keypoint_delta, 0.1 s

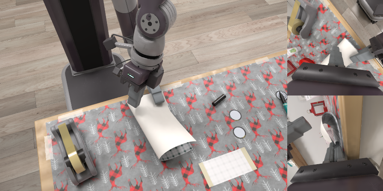R 50 557 318, 32 16 -93, -5 99 15, 6. L -17 495 280, -21 94 -28, 54 35 76, 0. Camera 573, 1 86 51, 100 -1 0

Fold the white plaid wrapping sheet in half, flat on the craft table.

R499504500501505501500505502 L500500500
